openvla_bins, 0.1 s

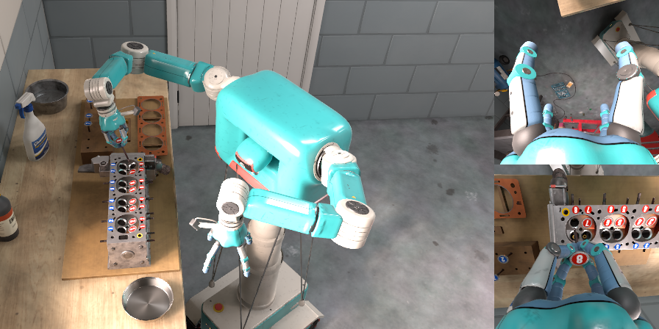R -417 -72 1812, 18 74 64, -59 60 -53, 1, tips 0 -5 121, 6 0 123, 0 10 123, -6 0 122. L -48 232 1411, -7 73 68, -66 -55 51, 126, tips 0 73 123, 73 0 123, 0 -73 123, -73 0 123. Base. Camera 1441, 8 -73 -68

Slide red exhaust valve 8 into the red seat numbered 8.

129 133 133 126 131 126 0 128 128 128 128 128 128 128 128 128 128 128 128 128 128 128 128 128 128 255 128 128 128 128 128 128 128 128 128 128 128 128 128 128 128
